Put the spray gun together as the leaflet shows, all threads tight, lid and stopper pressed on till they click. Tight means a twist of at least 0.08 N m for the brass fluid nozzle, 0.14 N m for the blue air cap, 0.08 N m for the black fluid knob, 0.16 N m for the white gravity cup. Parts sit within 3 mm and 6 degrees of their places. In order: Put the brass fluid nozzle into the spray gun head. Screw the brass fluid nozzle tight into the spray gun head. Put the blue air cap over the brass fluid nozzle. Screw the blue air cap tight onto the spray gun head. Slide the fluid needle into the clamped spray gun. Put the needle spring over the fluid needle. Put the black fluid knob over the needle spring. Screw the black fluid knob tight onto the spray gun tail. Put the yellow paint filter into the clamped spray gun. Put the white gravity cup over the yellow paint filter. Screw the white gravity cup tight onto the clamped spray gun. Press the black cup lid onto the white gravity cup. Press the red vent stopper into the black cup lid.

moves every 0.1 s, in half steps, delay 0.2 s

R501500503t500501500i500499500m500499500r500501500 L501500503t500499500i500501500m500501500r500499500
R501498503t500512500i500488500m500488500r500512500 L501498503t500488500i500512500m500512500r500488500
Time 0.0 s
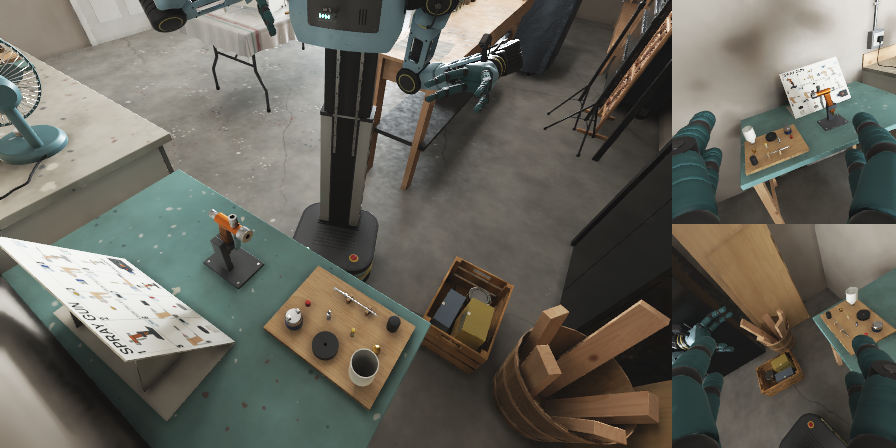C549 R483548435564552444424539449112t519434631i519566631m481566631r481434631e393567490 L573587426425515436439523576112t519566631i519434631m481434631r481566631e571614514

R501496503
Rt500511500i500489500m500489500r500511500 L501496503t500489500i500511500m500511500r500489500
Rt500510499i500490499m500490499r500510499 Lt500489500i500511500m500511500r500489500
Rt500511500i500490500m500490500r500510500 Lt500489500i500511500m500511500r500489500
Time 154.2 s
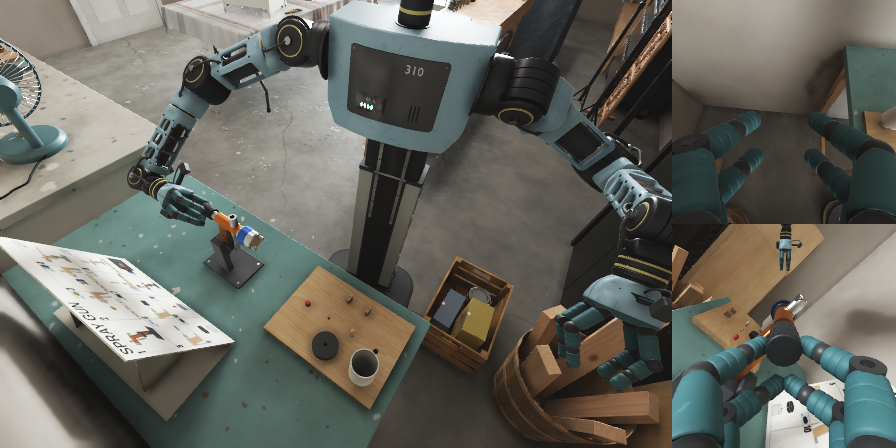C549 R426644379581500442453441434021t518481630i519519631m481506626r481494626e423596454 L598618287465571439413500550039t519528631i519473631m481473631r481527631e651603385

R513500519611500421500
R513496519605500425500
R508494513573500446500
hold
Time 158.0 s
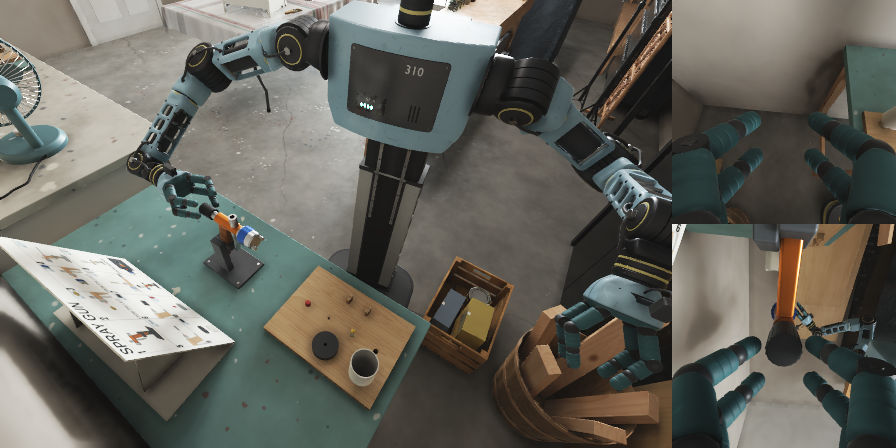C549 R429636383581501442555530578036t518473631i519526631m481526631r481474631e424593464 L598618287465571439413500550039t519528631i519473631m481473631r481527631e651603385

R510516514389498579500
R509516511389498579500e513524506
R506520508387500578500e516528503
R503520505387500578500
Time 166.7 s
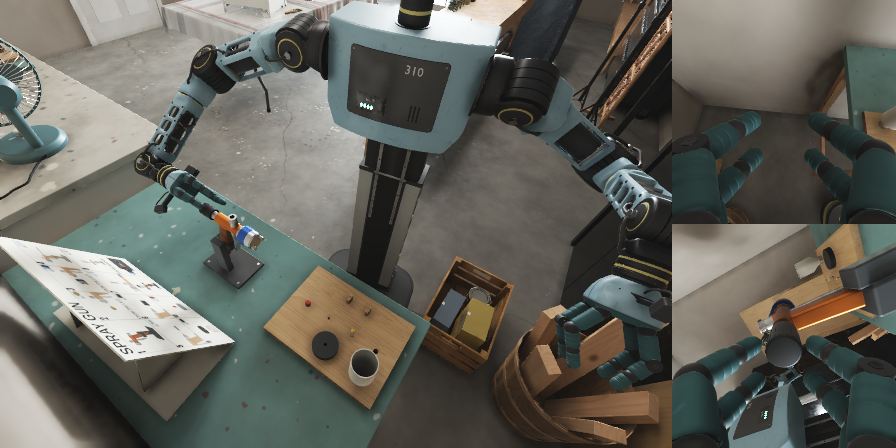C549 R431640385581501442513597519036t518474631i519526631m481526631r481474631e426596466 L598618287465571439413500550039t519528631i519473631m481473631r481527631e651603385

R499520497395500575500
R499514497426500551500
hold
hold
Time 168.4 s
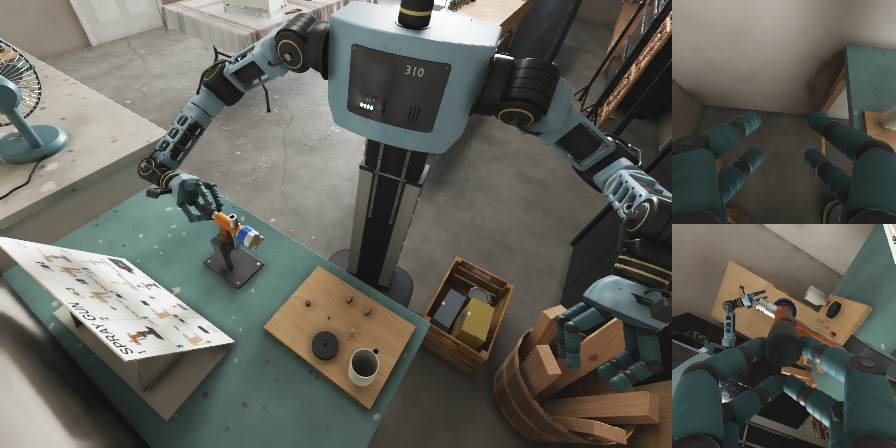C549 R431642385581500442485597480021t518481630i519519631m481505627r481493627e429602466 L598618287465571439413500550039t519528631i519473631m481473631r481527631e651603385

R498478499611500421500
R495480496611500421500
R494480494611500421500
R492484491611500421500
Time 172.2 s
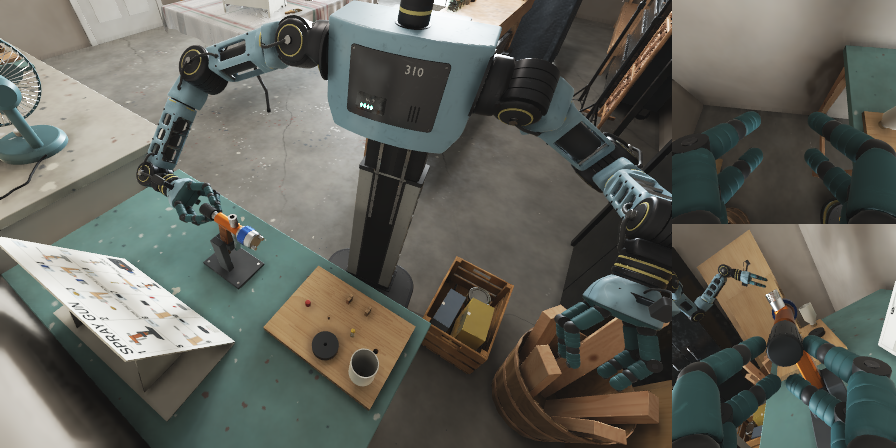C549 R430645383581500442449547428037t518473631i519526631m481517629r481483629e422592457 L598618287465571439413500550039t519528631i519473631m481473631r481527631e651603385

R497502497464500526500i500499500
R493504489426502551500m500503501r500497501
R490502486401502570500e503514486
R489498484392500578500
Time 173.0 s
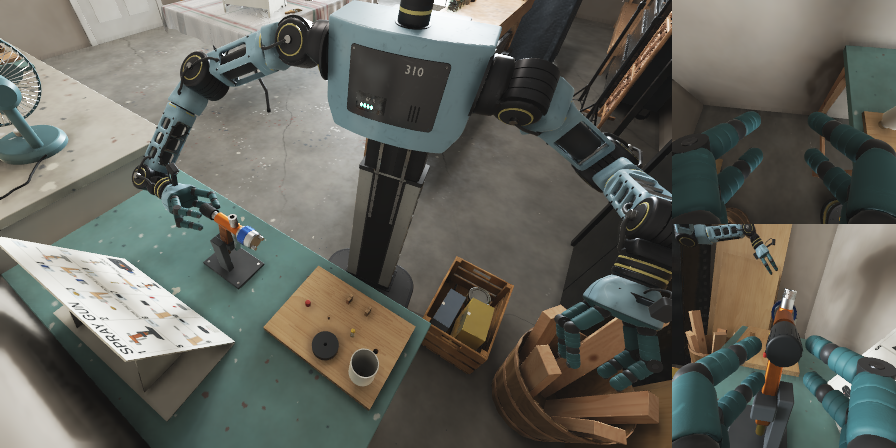C549 R427645380581500442447456427036t518474631i519526631m481526631r481474631e423596454 L598618287465571439413500550039t519528631i519473631m481473631r481527631e651603385

R496480494389500579500
R497478497389502579500
R500478500389502579500
R501478503389500579500
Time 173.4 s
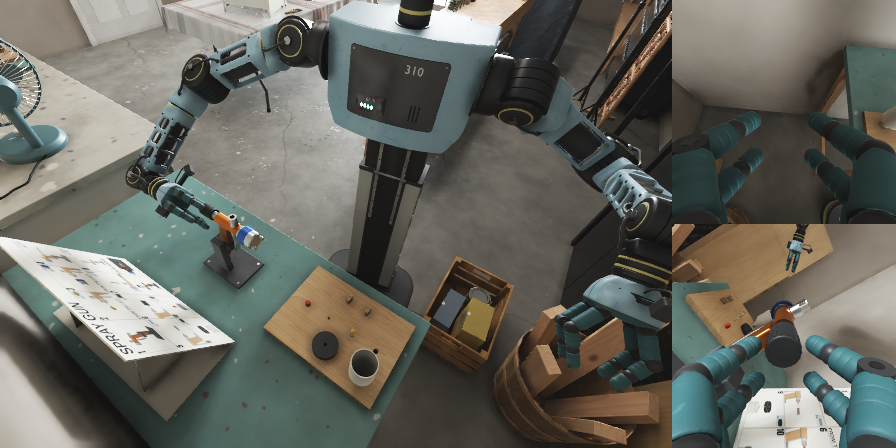C549 R426642378582500442483404477036t518474631i519526631m481526631r481474631e423596455 L598618287465571439413500550039t519528631i519473631m481473631r481527631e651603385

R504478506389500579500
R507480511389500579500
R510482514389500579500
R511486516389500579500
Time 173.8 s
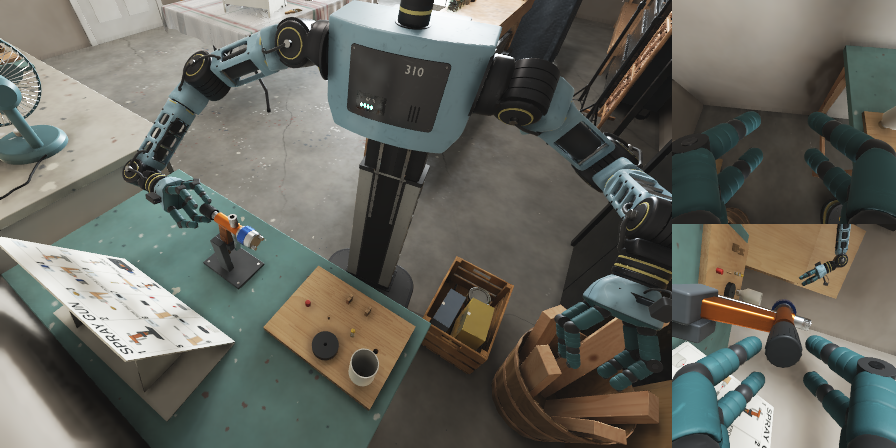C549 R426638378581500442530414541036t518474631i519526631m481526631r481474631e423595458 L598618287465571439413500550039t519528631i519473631m481473631r481527631e651603385

R513490517389500579500
R513494519389500579500
R515498520389498579500e503492518
R515502520387498578500e504496514
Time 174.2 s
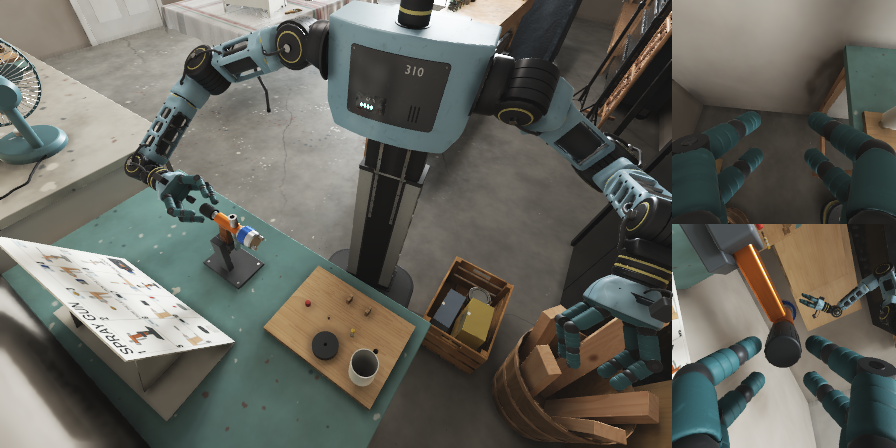C549 R428636380581501442557479579036t518474631i519526631m481526631r481474631e424593462 L598618287465571439413500550039t519528631i519473631m481473631r481527631e651603385

R513506517387500578500
R511510516390500577500
R510514514389500579500
R509518511389500579500
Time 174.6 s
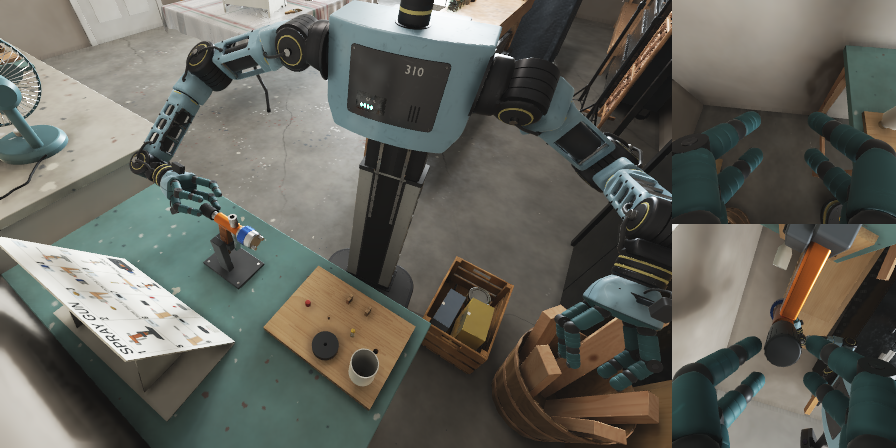C549 R430637383581500442547558566036t518474631i519526631m481526631r481474631e424593465 L598618287465571439413500550039t519528631i519473631m481473631r481527631e651602385

R506520508389500579500
R503522505389500579500
R499520502389500579500
R499518497395500575500
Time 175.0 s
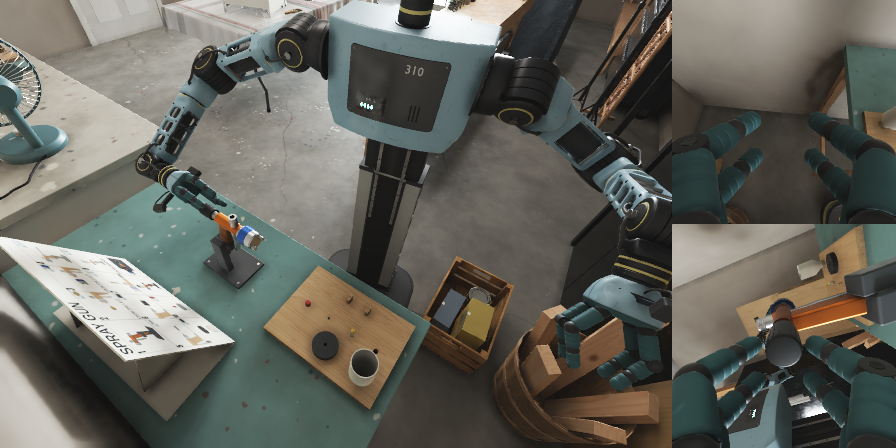C549 R431640385581501442507599511036t518474631i519526631m481526631r481474631e427598466 L598618287465571439413500550039t519528631i519473631m481473631r481527631e651602385

R499514497426500551500
R501506498462500525500
hold
hold
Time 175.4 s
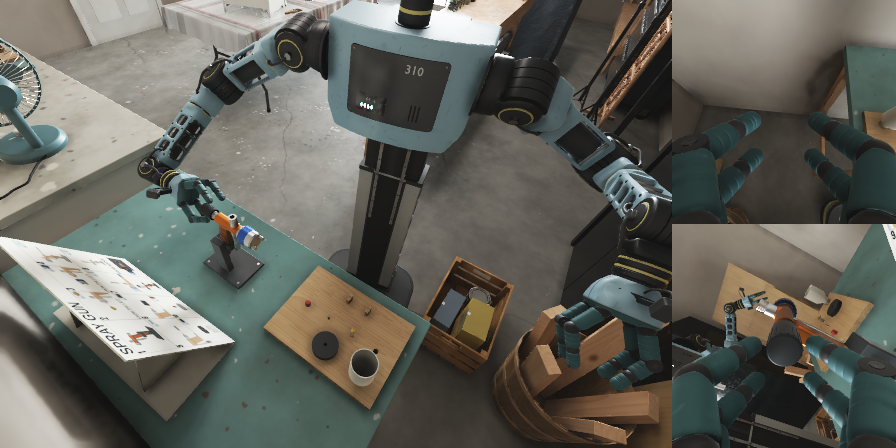C549 R431643385581500442468584456036t518474631i519526631m481526631r481474631e431604465 L598618287465571439413500550039t519528631i519473631m481473631r481527631e651602385

hold
Rt500506500i500494500m500494500r500506500
Rt500512500i500488500m500488500r500512500
Rt500509500i500491500m500492500r500509500
Rt500504499i500493498m500493498r500508498
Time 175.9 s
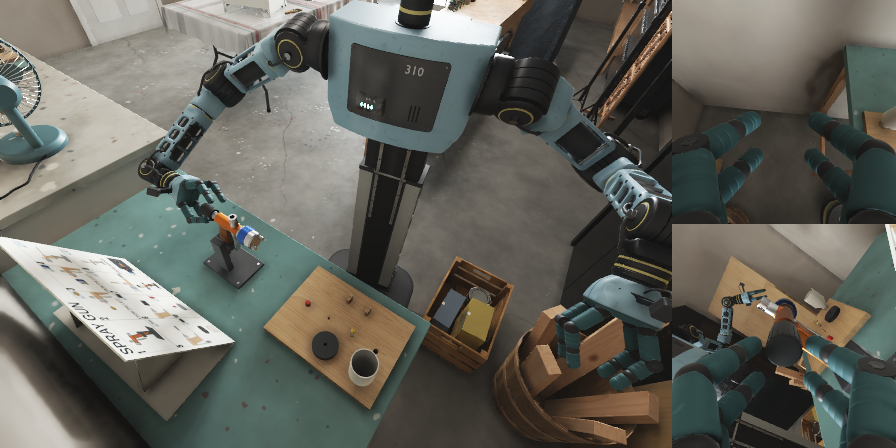C549 R431643384581500442468584455031t518477631i519524631m481523631r481477631e431604465 L598618287465571439413500550039t519528631i519473631m481473631r481527631e651602385

Rt500508496i500486494m500488494r500512494
Rt500513494i500478490m500481491r500519491
R501498503506500496500t500514494
R503492505538500475500t500515495i500477491m500488495r500512495e486478504
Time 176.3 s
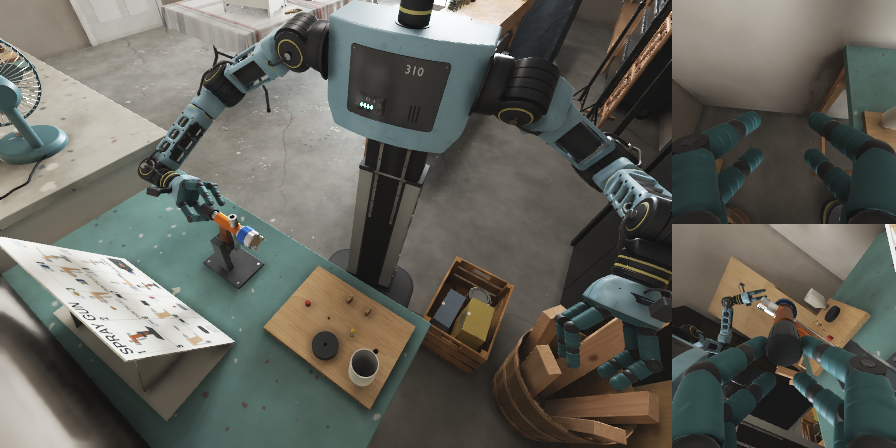C549 R431643384581500442468584456022t518481631i519519631m481511628r481489628e431604465 L598618287465571439413500550039t519528631i519473631m481473631r481527631e651602385

R504484508574500449500m500491496r500509496e477462505
R504480508600500428500
R501478504611500421500
R498478499613500420500
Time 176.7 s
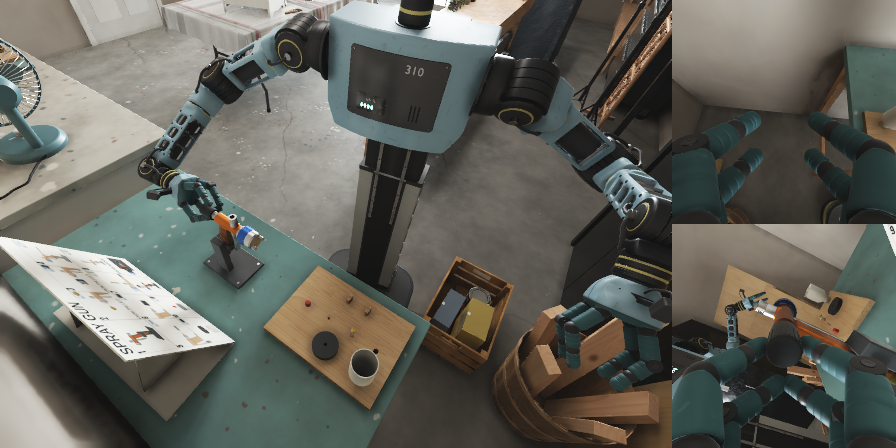C549 R431641385581500442491599488021t518482630i519519631m481506626r481494627e428599466 L598618287465571439413500550039t519528631i519473631m481473631r481527631e651603385

R497478497613500420500
R494480494613500420500
R493484489613500420500
R489488488613500420500
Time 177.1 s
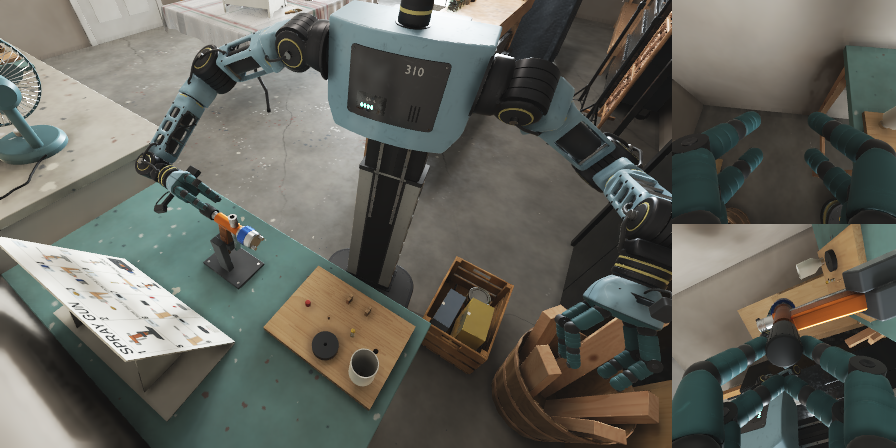C549 R431638384581500442532583546021t518481631i519519631m481506626r481494627e425593465 L598618287465571439413500550039t519528631i519473631m481473631r481527631e651602385

R490492486613500420500
R488496485613500420500
R488500485613500420500
R490506486613500420500
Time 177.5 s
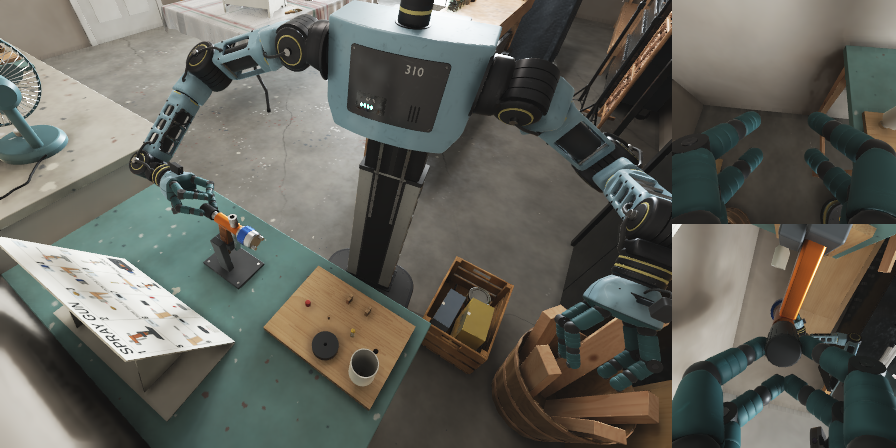C549 R429636382581500442557513581021t518481631i519518631m481506626r481494627e424592462 L598618287465571439413500550039t519528631i519473631m481473631r481527631e651603385

R490510486613500420500
R491514489613500420500
R494516492613500420500
R497518495613500420500
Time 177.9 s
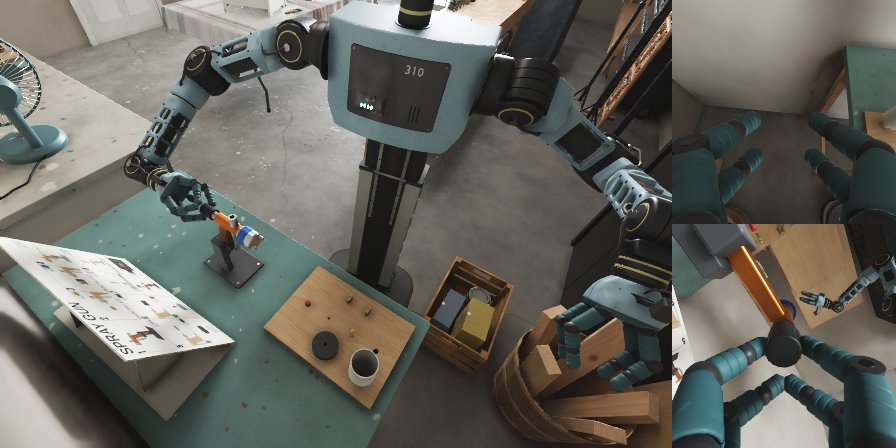C549 R427637379581500442544435562021t518481631i519519631m481506626r481494627e423594458 L598618287465571439413500550039t519528631i519473631m481473631r481527631e651603386

R498520499613500420500
R501522503613500420500
R504520506608500422500
R506516508589500437500
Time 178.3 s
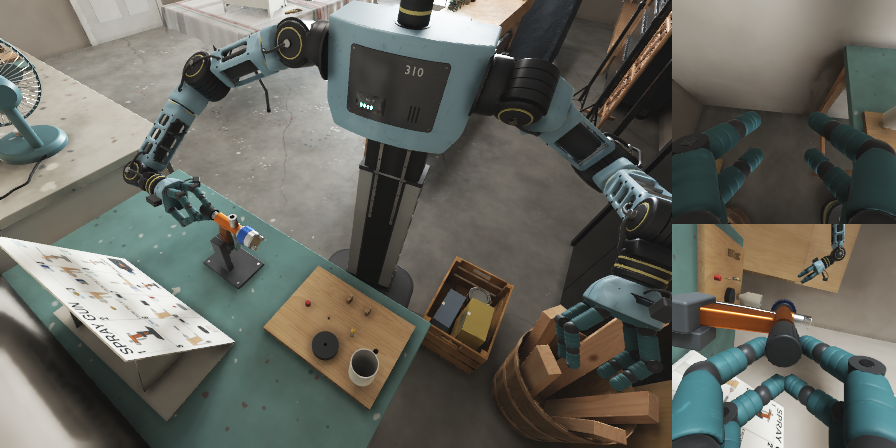C549 R426641377581500442501400501021t518481631i519519631m481506626r481494627e423596455 L598618287465571439413500550039t519528631i519473631m481473631r481527631e651603386

R506510508566500453500
R506506508550500464500
R504504508542500470500
R506504508542498470500
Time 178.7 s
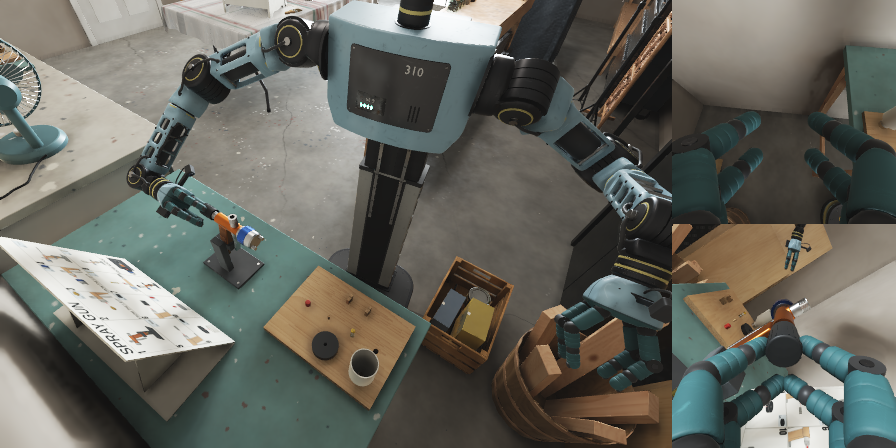C549 R427643378581500441466419453021t518482631i519519631m481506626r481494627e423596454 L598618287465571439413500550039t519528631i519473631m481473631r481527631e651603386

R506504508541498472500
R506504508542500470500
R506504508542500470500
R506502508542500470500i499477490
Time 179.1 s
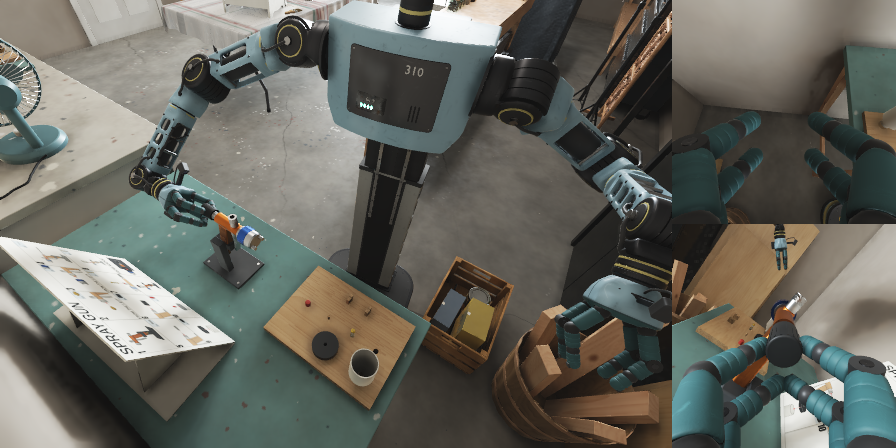C549 R427644379581500442453441435021t518482631i519519631m481506626r481494627e423596454 L598618287465571439413500550039t519528631i519473631m481473631r481527631e651603386

R506502508541500472500
R505502510541500472500
R505500510541500472500
R500498500487500508500t502514495i499476490
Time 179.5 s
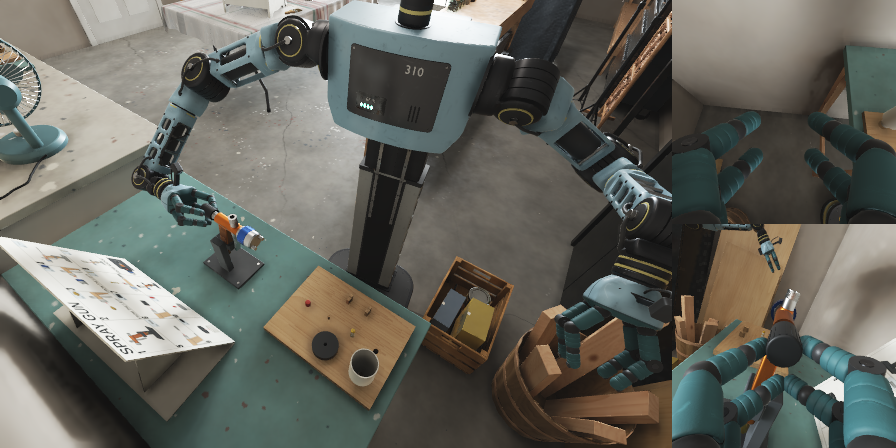C549 R428645380581500441444468423021t517482631i519519631m481506626r481494627e423595455 L598618287465571439413500550039t519528631i519473631m481473631r481527631e651603386

Ri499476489
Ri499476490
Ri499476490
Ri499476490
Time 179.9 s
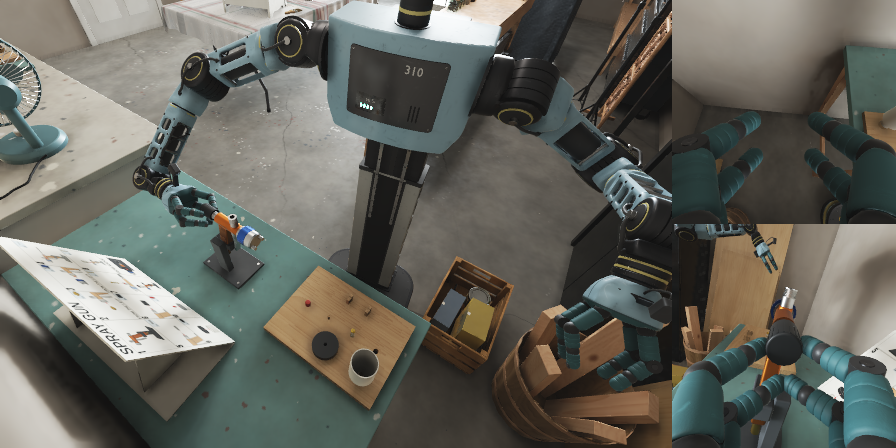C549 R428645380581500441445465424021t518482631i519519631m481506626r481494627e423595455 L598618287465571439413500550039t519528631i519473631m481473631r481527631e651603386

R503496503503500497500i499476490
R503496503511500493500i499476489
R504496506516500491500i499476489
R504496506517500487500i499476490
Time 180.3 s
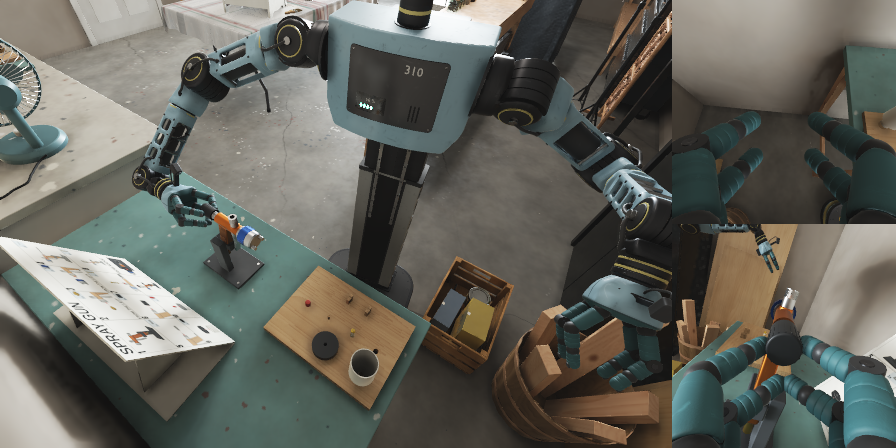C549 R428645380581499441444466424021t518482631i519519631m481506626r481494627e423595455 L598618287465571439413500550039t519528631i519473631m481473631r481527631e651603386

R504496506517500487500i499476490
R504496506517500487500i499476490
R502498501497500503500i499476490
R502498501i499476490
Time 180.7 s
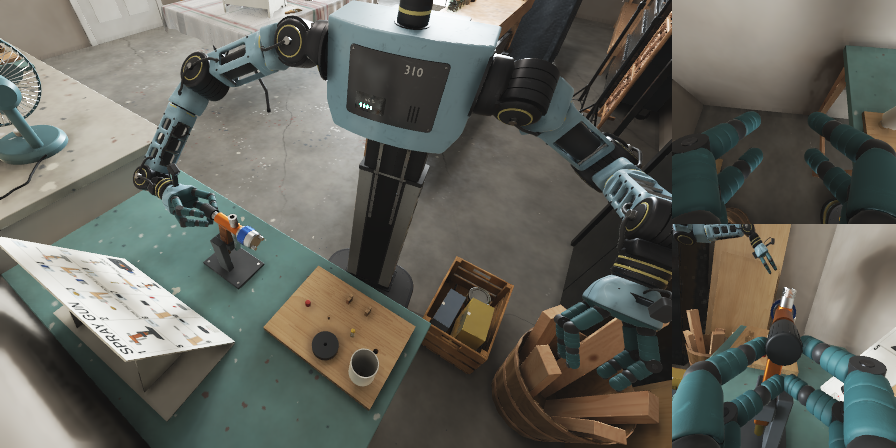C549 R428646380581500441442478421021t518482631i519519631m481506626r481494627e423595455 L598618287465571439413500550039t519528631i519473631m481473631r481527631e651603386

Ri499476490
Ri498476490
Ri498476490
R501498503500500500500i498476490
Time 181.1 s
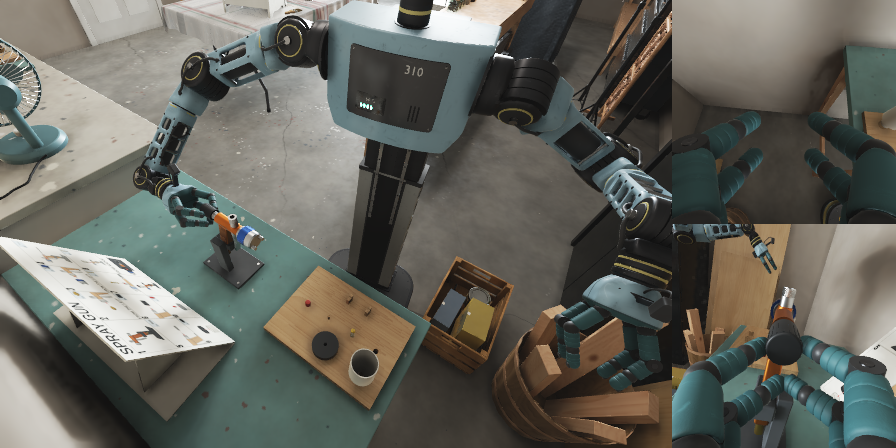C549 R428646380581500441443475422021t518482631i519519631m481506626r481494627e423595455 L598618287465571439413500550039t519528631i519473631m481473631r481527631e651603386

Ri498476490
Ri498476490
Ri498476490
Rt501511496i499480492m500493497r500507497
Rt500504499i499492498m500497499r500503499
R503496503t500499500i500501500m500501500r500499500
Rt500497500i500503500m500503500r500497500
Rt500495500i500505500m500505500r500495500
Rt500492500i500507499m500513502r500487502
Rt501495500m500514503r500485503
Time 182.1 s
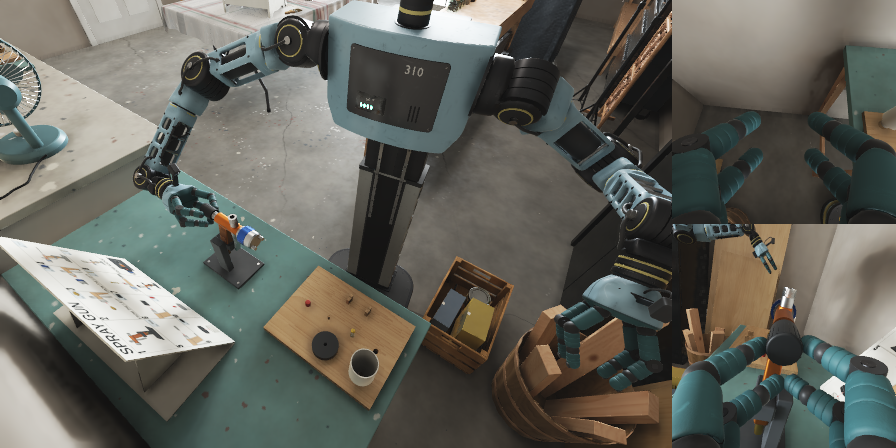C549 R428645380581500441443475422027t518479631i519522631m481508627r481492627e423595455 L598618287465571439413500550039t519528631i519473631m481473631r481527631e651603386

Rt501498500i500502499m500513503r500487503
R499500502r500491502
R488500511i500499500m500505501
R473498523502502501500m500503501r500497501
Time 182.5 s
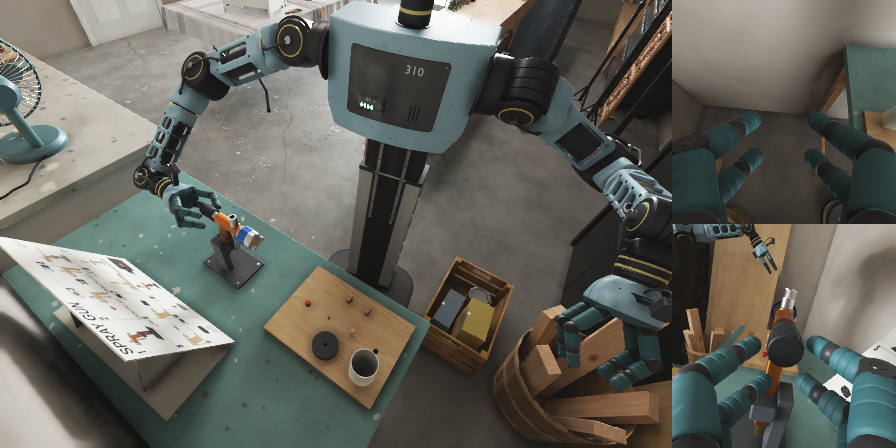C549 R428645380581500441443475422037t519473631i519527631m481522630r481478630e423595455 L598618287465571439413500550039t519528631i519473631m481473631r481527631e651603385

R460496531512508502500
R454490535524518504500
R460486531536530506500
R471482524544540508500
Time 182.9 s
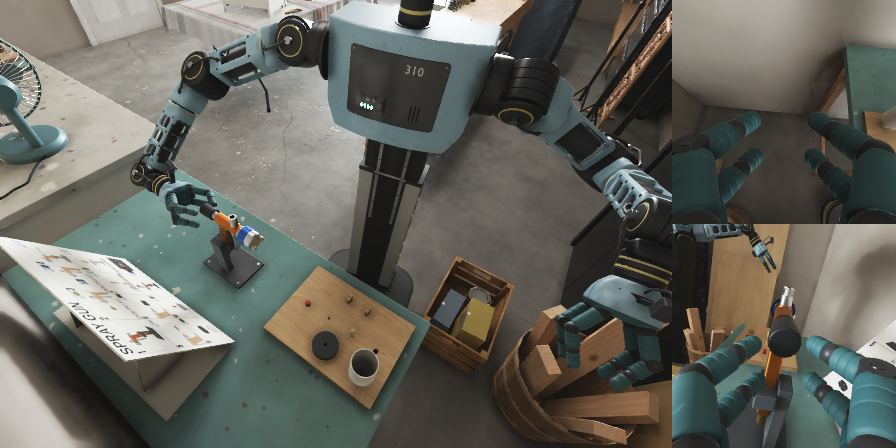C549 R422645384578505438440479423036t519474631i519526631m481525631r481474631e422592457 L598618287465571439413500550039t519528631i519473631m481473631r481527631e651603385

R479482518548546508500
R482480517551550506500
R482480515547554505500
R482480515545556504500
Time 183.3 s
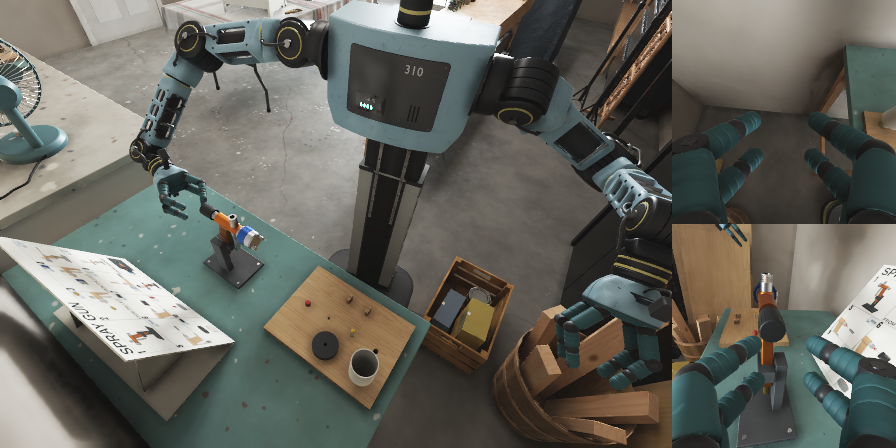C549 R417643387562524425424493435036t519474631i519526631m481526631r481474631e421572467 L598618287465571439413500550039t519528631i519473631m481473631r481527631e651603385

R482482515541558503500
R482482515539558504500
R483482513537560504500
R483482513532562504500
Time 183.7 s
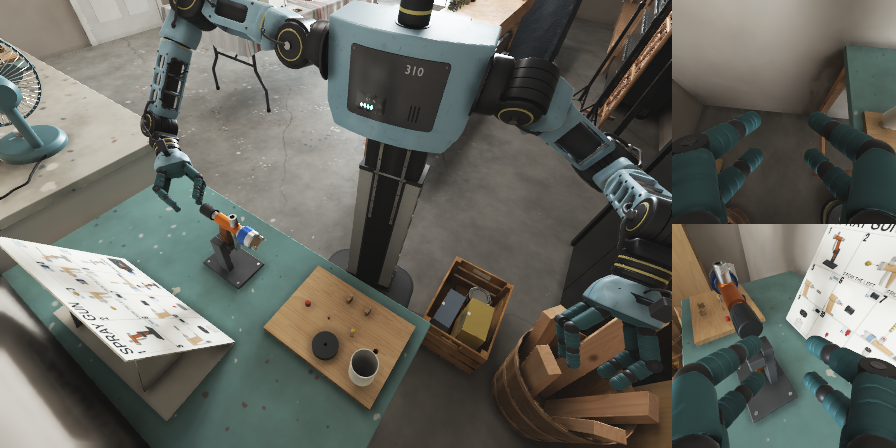C549 R413640389530549418405506469036t519474631i519526631m481526631r481474631e424552471 L598618287465571439413500550039t519528631i519473631m481473631r481527631e651602385

R483482513530564504500
R482482515526564504500
R485484514523560506500
R487488513517554506500e544562589
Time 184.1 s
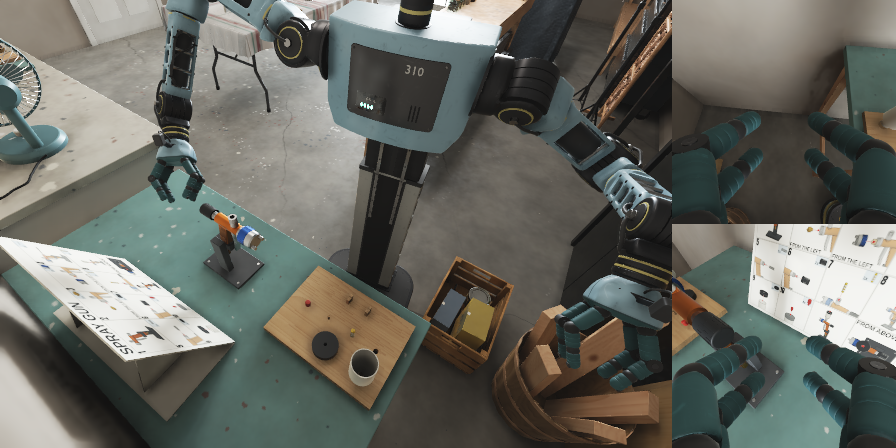C549 R408637391497564423401506508036t519474631i519526631m481526631r481474631e431543477 L598618287465571439413500550039t519528631i519473631m481473631r481527631e651602385

R493492508513542504500e535572577
R492492504508530503500e523564550
R496494501506518502500e513540525
hold
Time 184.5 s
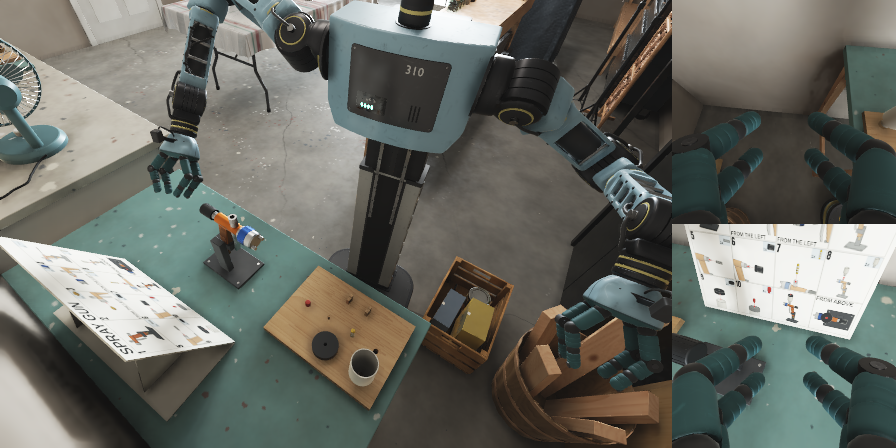C549 R406636394477570432406502534036t519474631i519526631m481526631r481474631e437553490 L599618287465571439413500550039t519528631i519473631m481473631r481527631e651602385

hold
hold
hold
R499498502
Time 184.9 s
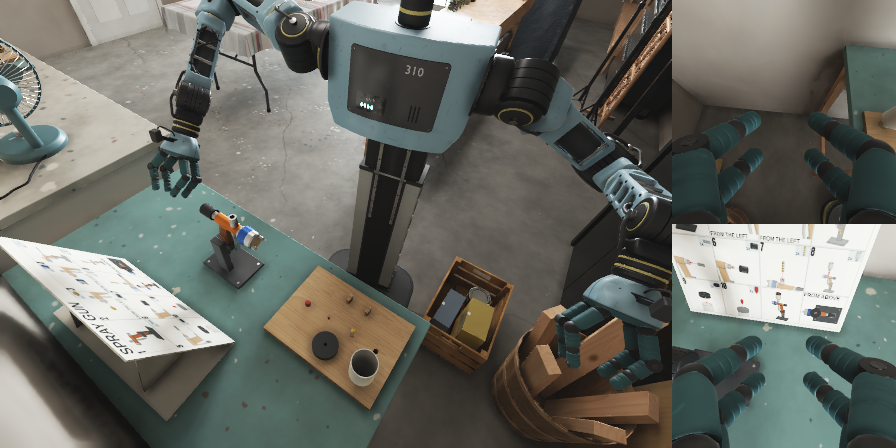C549 R406635393473571435408501539036t519474631i519526631m481526631r481474631e438555491 L598618287465571439413500550039t519528631i519473631m481473631r481527631e651603385

R499490502e500490500 L501490503e500490500
R499474502e500474500 L502474501e500474500
R500456500e500456500 L500456500e500458500
R502444501e500446500 L500446500e501448498
R502444501e500444500 L499444502e500446500
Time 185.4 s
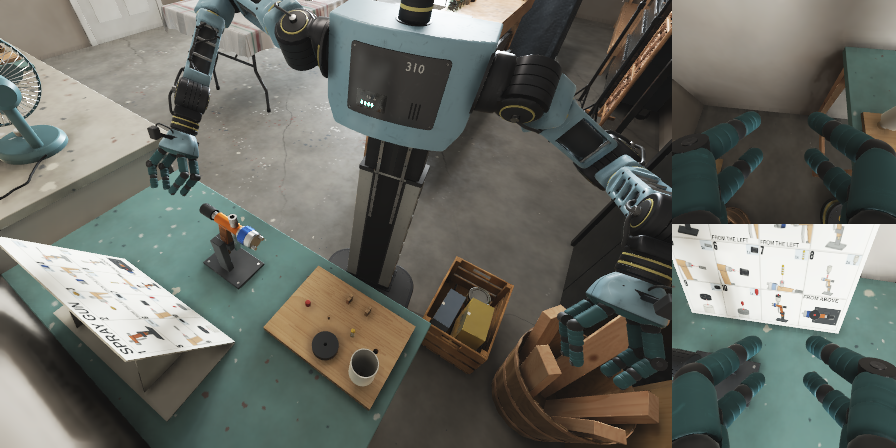C549 R406632394473571435408501539036t519474631i519526631m481526631r481474631e438551491 L599614287465571439413500550039t519528631i519473631m481473631r481527631e651599385

R501454503e498454499 L501454503e499450502
R499472502e498470499 L501472503e499468502
Re498486499
hold
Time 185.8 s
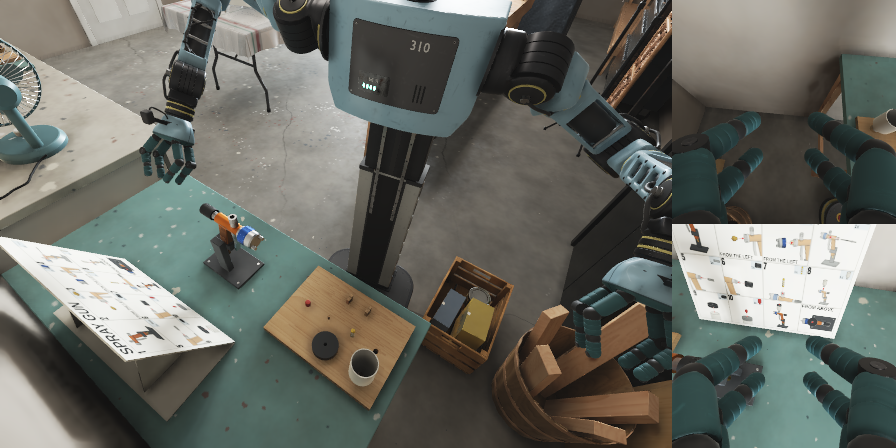C549 R406623394473571435408501539036t519474631i519526631m481526631r481474631e438543491 L598606287465571439413500550039t519528631i519473631m481473631r481527631e651590385

hold
hold
B500498497
B498488487
B496474472
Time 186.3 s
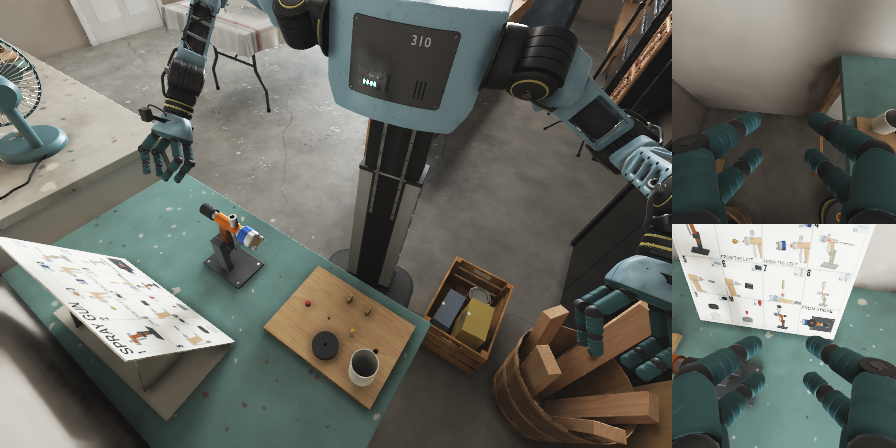C549 R405623394473571435408500539036t519474631i519526631m481526631r481474631e438543492 L598606287465571439413500550039t519528631i519473631m481473631r481527631e650590385

R493502508498500499500 B494461457
B492453447
R491504509 B490449444
L501496504 B491451446
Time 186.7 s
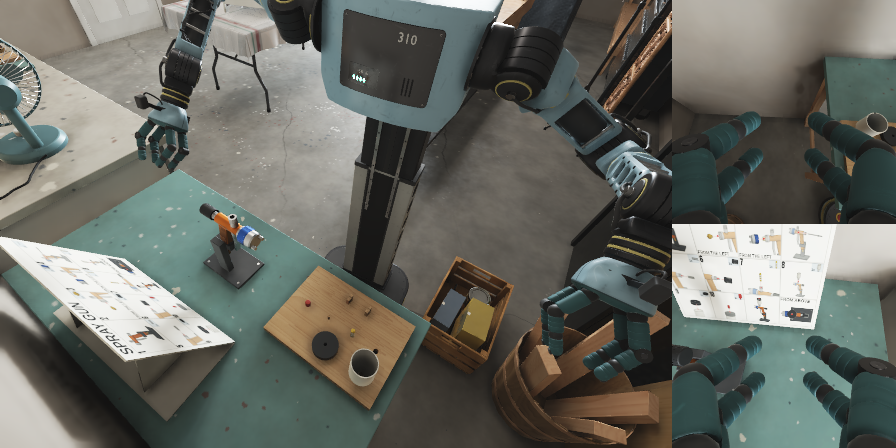C549 R393623414466571438412500548036t519474631i519526631m481526631r481474631e433542513 L574606289459571443419500558039t519528631i519473631m481473631r481527631e632590382

B493458454
B495470466
B497485483
hold
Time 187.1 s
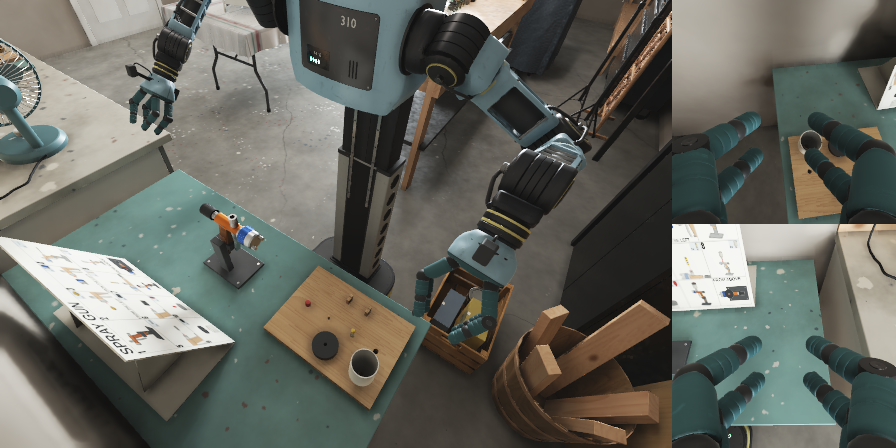C549 R373624453457571443421501561036t519474631i519526631m481526631r481474631e431543538 L532605301451571449429501570039t519528631i519473631m481473631r481527631e609590382

hold
hold
hold
hold
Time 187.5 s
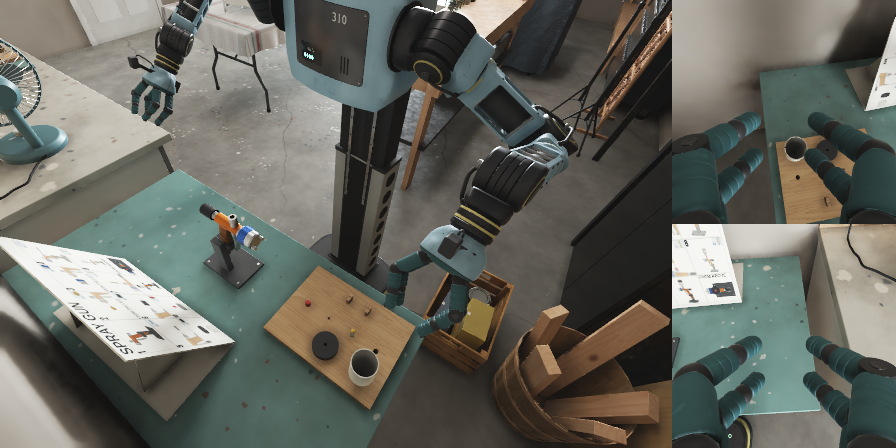C549 R374623453456571444421500562036t519474631i519526631m481526631r481474631e431543540 L532606300450571450429500571039t519528631i519473631m481473631r481527631e608590382

hold
hold
hold
L501518504500502500500t500498500i500502500m500502500r500498500
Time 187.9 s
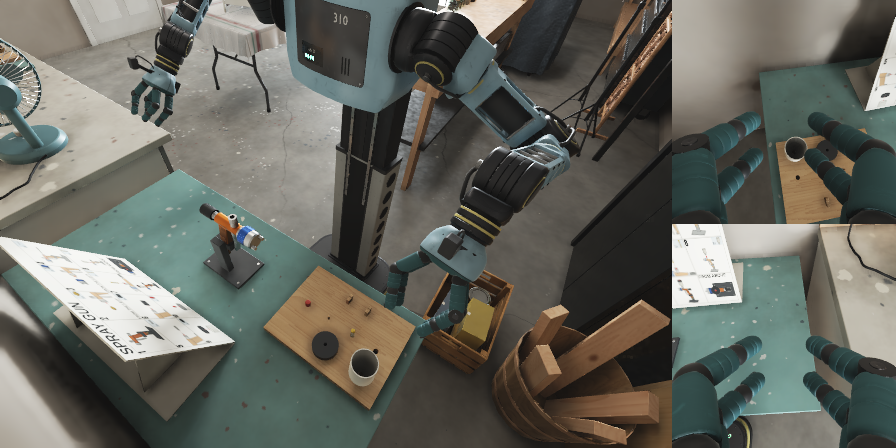C549 R373623454457571444421501562036t519474631i519526631m481526631r481474631e431543540 L531605301450571450429500571039t519528631i519473631m481473631r481527631e608590382

L493538515500506500500t500495500i500505500m500505500r500496500
L486564529500510500500r500496500
L481588538500514500500t500495500i500505500m500505500r500496500
L478610547500518500500t500497499i500505499m500505499r500496499
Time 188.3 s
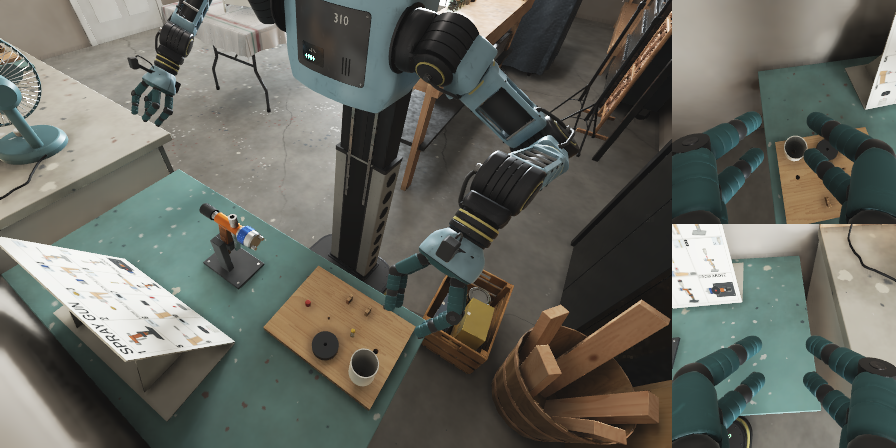C549 R374623454457571444421501562036t519474631i519526631m481526631r481474631e431543540 L531610302449571451431500572033t519525631i519475631m481475631r481525631e608591384

L475626551502520501500t500491497i500514496m500514496r500486496
L473634554502520501500t500497499i500504499m500504499r500496499
L473636556502522501500t500494498i500510497m500510497r500490497
L472638558500522500500t500504502i500494502m500493502r500506502
